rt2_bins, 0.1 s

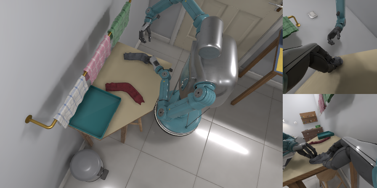R 436 -284 880, -42 72 -55, 80 58 16, 26, tips 15 26 124, 21 67 125, 4 67 125. L 397 -146 822, 43 -46 -78, -53 56 -63, 2, tips 15 -35 125, 22 -52 126, 5 -52 127. Base. Camera 464 761 2213, -3 -41 -91, -99 -14 10

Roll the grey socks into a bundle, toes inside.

0 128 128 128 128 128 128 185 128 128 128 128 128 128 128 128 128 127 130 132 134 134 128 255 128 128 128 128 128 128 128 128 128 128 128 128
